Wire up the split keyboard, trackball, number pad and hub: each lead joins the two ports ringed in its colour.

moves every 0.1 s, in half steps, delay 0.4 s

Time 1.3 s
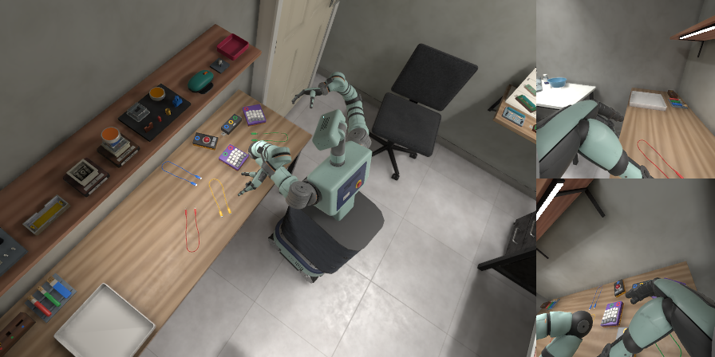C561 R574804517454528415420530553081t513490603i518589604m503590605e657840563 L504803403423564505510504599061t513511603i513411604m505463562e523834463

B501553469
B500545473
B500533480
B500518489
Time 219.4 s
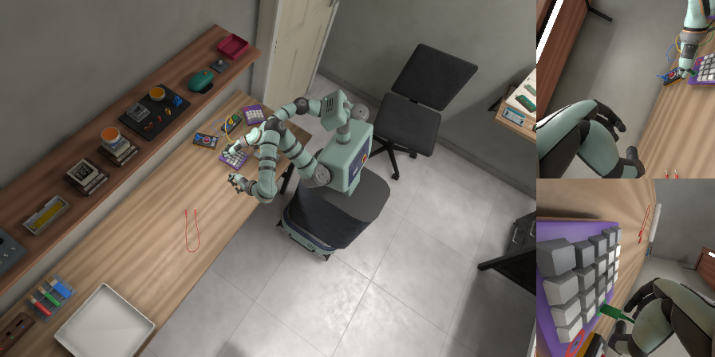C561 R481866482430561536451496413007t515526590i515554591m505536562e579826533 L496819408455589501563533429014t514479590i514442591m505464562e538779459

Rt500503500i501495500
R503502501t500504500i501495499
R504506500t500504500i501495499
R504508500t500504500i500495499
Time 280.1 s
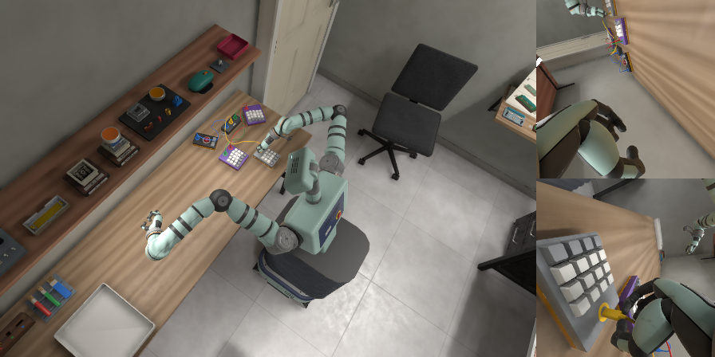C561 R528867491457586527446500416002t514528590i518548592m505537560e627822522 L410827369423551537458501409014t514479591i515442591m505463562e486794379

Rm500500498
hold
R501510502t504512495
R501504502t504508497i502492495m500499500
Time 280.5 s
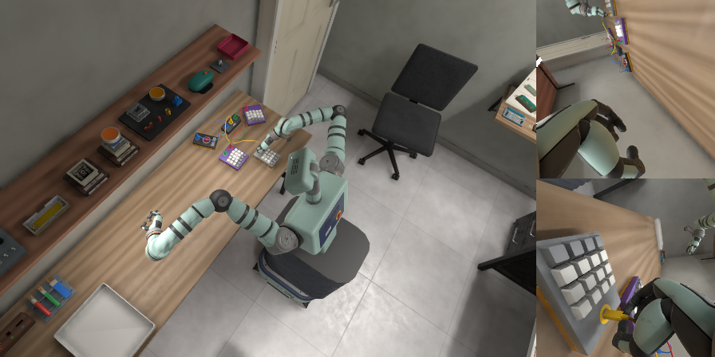C561 R528868491457586527446500416002t512528589i515548592m505537557e626822522 L410827369423551537458501409014t514479591i515442591m505463562e486794379

R502496499t503501500i500501498m500500502
R502494499t502495502i499507500m500499506
R502494499t502495501i499508500m500500506
Rt502494501i499508501m500499505
R503494498t500497500i499503500m500500504
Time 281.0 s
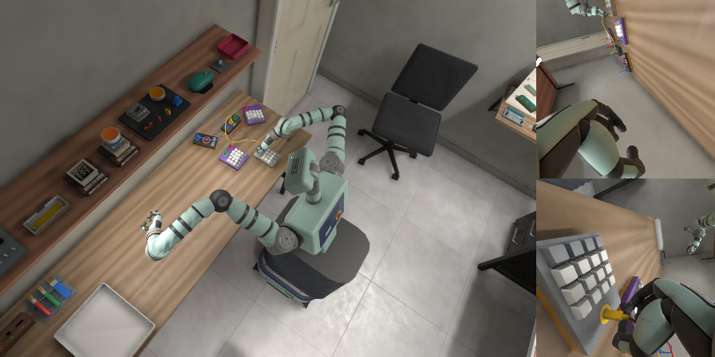C561 R528868491458586527446500416002t512528589i515548592m505537556e626822522 L410827369423551537458501409014t514479591i515442591m505463562e486794379

R505488497t500499500i500501500m500500503
R509478492t499498500i500502500
R516466488
R522454486m500500499
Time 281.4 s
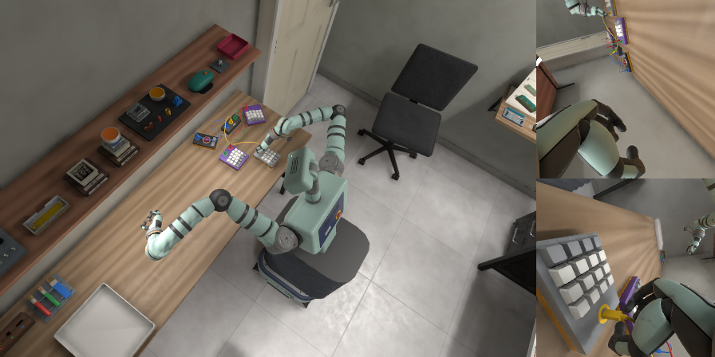C561 R528867491458586527446500416010t515524590i515555591m505537561e626822522 L410827369423551537458501409014t514479591i515442591m505463562e487793379

R524444485
R522440486
R515448490m500500499
R507460496
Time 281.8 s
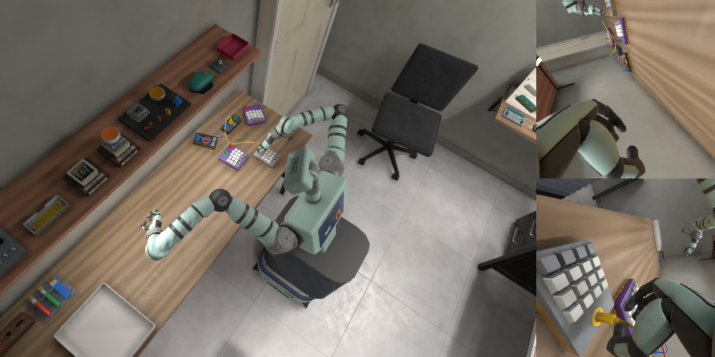C561 R530863489458586527446500416013t514521590i514558591m505536564e628819521 L410827369423551537458501409014t514479591i515442591m505463562e487793379

R502476499
hold
hold
hold
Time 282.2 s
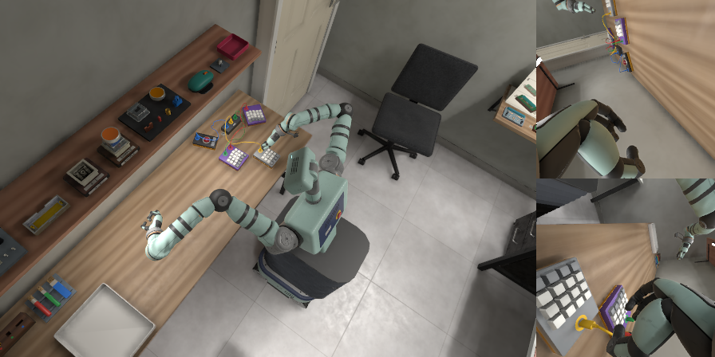C561 R534851487458586527446500416014t514521590i514558591m505536563e632814519 L410827369423551537458501409014t514479591i515442591m505463562e487793379

hold
hold
R502500499
hold
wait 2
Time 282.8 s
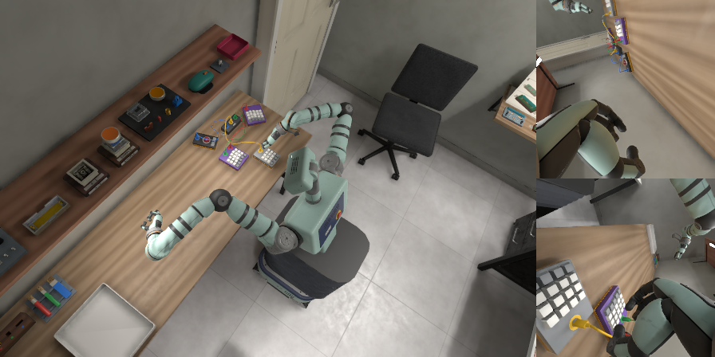C561 R534849487458586527446500416014t514521590i514558591m505537562e632813519 L410827369423551537458501409014t514479591i515442591m505463562e487793379

R502476503500502500500
R502456511497504499500
R502442522490512499500
R502436534483522499500
R502444541480526498500
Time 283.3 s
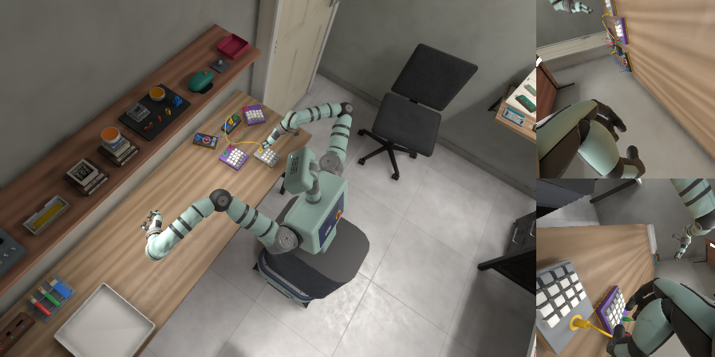C561 R534849487458586527446500416014t514521590i514558591m505537562e632813519 L410827369423551537458501409014t514479591i515442591m505463562e487793379

R503454543480526498500
R503462543480526498500
R503468543480526498500
R502470544481526500500
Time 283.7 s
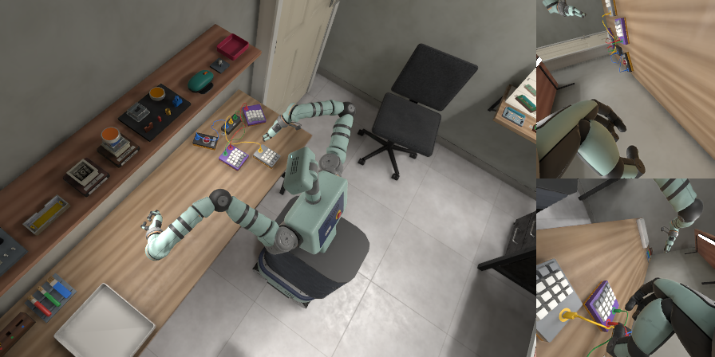C561 R534838492461589524438494422014t514521590i514558591m505537562e634810518 L410827369423551537458501409014t514479591i515442591m505463562e487793379

R502472544483526499500
R503474546482526497500
R503474546480526498500
R502472548480526498500
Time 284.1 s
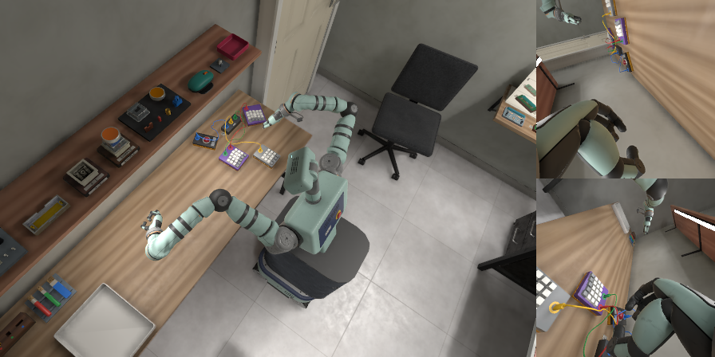C561 R535830501467593517424484437014t514521590i514558591m505537562e636809517 L410827369423551537458501409014t514479591i515442591m505463562e486793379

R504472547483524499500
R503476536488518500500
R502480525493512500500
R502488511
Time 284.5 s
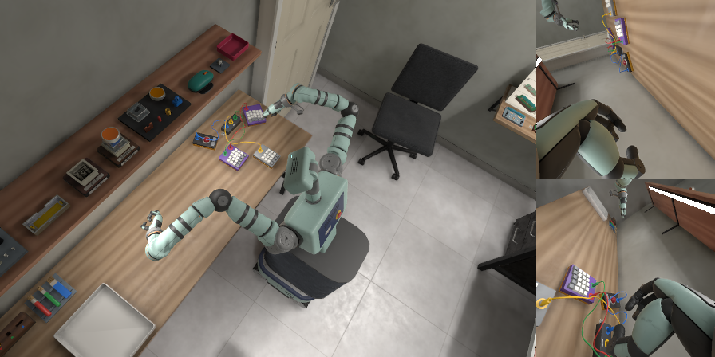C561 R535824511471595509413477456014t514521590i514558591m505537562e637808516 L410827369423551537458501409014t514479591i515442591m505463562e487793379

R501494502
hold
hold
hold
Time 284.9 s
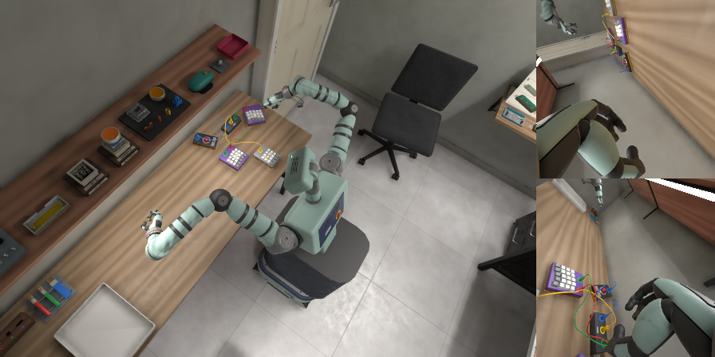C561 R535819520472596503408474471014t514521590i514558591m505537562e636808517 L410827369423551537458501409014t514479591i515442591m505463562e487793379

hold
hold
hold
hold
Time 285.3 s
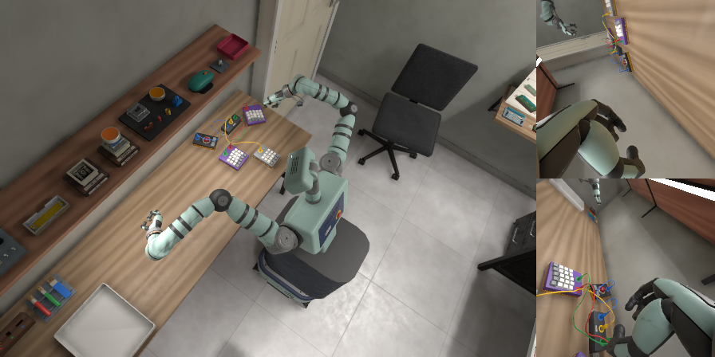C561 R535819520472596503408474472014t514521590i514558591m505537562e636808517 L410827369423551537458501409014t514479591i515442591m505463562e487793379

hold
hold
hold
hold
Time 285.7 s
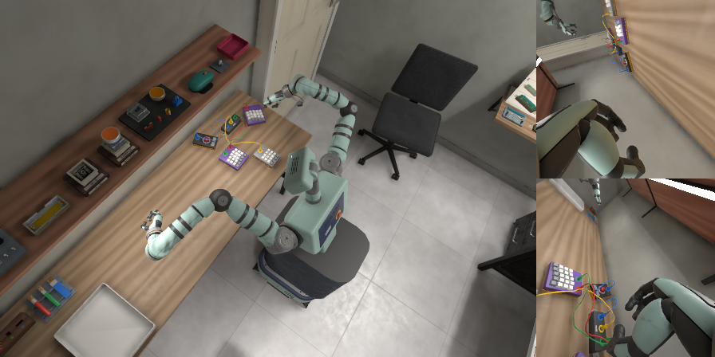C561 R535819520472596503408474472014t514521590i514558591m505537562e636808517 L410827369423551537458501409014t514479591i515442591m505463562e487793379

done
